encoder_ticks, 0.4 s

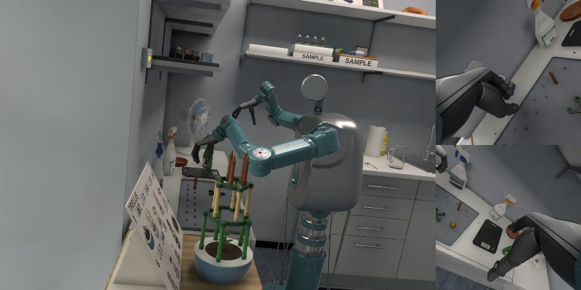R joints 86 66 -36 132 81 -107 55, 411 -290 347, 0 0 -100, 100 0 0, 96, tips 15 -12 123, 21 106 124, 4 106 125. L joints 75 28 -59 101 42 -87 49, 579 107 190, 3 0 -100, -99 17 -3, 21, tips 15 -29 124, 21 -65 125, 4 -64 125. Torso joints 284. Base. Camera 420 1710 607, 6 -98 -20, -99 -8 12
3026,2799,1636,3546,2966,831,2677,96,15,-12,123,21,106,124,4,106,125,2904,2370,1375,3196,2526,1054,2603,21,15,-29,124,21,-65,125,4,-64,125,284,0,0,2048

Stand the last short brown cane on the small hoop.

3027,2799,1637,3545,2968,830,2677,96,15,-12,123,21,106,124,4,106,125,2914,2205,1307,3015,2480,1156,2568,21,15,-29,124,21,-65,125,4,-65,125,283,0,0,2048
